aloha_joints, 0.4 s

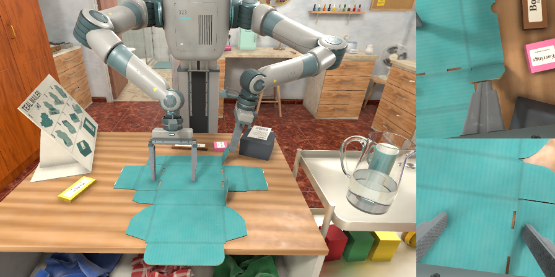R joints 88 13 -125 87 69 -52 87, 668 -51 17, 28 0 -96, 1 -100 0, 124. L joints 71 42 -92 108 76 -69 -24, 548 156 64, 1 -21 -98, -100 0 -1, 0. Torso joints 702. Base. Camera 1380 73 547, -88 -1 -47, -2 100 1
[1.237, 0.734, -1.611, 1.879, 1.330, -1.203, -0.411, 0.00, 1.535, 0.220, -2.188, 1.518, 1.212, -0.899, 1.521, 0.97, 0.702, 0.000, 0.000, 0.000]

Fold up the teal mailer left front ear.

[1.244, 0.635, -1.631, 1.852, 1.309, -1.202, -0.332, 0.00, 1.513, 0.213, -2.194, 1.494, 1.208, -0.888, 1.518, 0.97, 0.701, 0.000, 0.000, 0.000]
